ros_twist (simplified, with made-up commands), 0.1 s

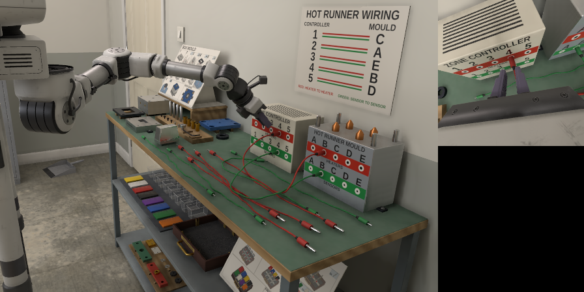R 914 7 169, 70 -4 -71, -7 -100 -2, 19. Base. Camera 147 -995 505, 48 82 -32, 87 -49 3

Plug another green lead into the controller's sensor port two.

twist: {linear: {x: -0.098, y: 0.102, z: 0.028}, angular: {x: 0.01, y: 0.03, z: -0.65}}
gripper: {position: 0.019}
cmd_vel: {linear: {x: 0.000, y: 0.000}, angular: {z: 0.00}}
